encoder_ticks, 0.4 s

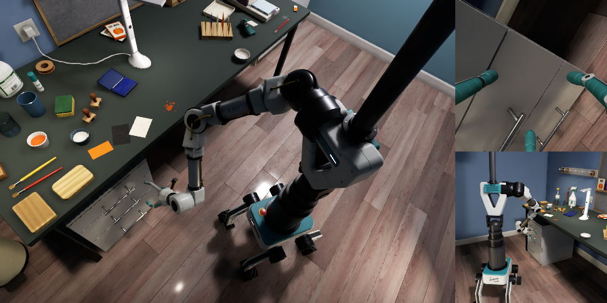R joints 62 27 -123 75 26 -77 -27, 588 -334 437, 35 -62 -70, -34 61 -72, 102, tips 0 -55 207, 48 32 208, -52 29 207. Torso joints 245. Base. Camera 554 230 1719, -27 -44 -85, -92 37 11
2751,2358,645,2901,2341,1174,1739,102,0,-55,207,48,32,208,-52,29,207,245,0,0,2048

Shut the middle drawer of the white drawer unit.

2754,2347,665,3001,2342,1066,1766,175,0,-97,199,83,49,200,-84,49,200,245,0,0,2048
